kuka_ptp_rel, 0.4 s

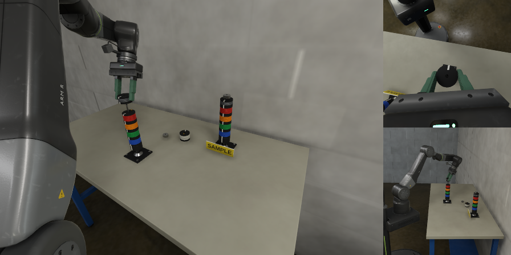R joints -1 48 49 11 106 -154, 615 -11 268, -39 17 -91, 41 91 0, 49. Torso joints 473. Camera -37 -194 481, 87 -8 -49, -11 -99 -4

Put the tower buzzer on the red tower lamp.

PTP_REL {A1 -0.04, A2 1.19, A3 1.97, A4 -0.13, A5 -3.11, A6 -0.58}
GRIP(38.8)
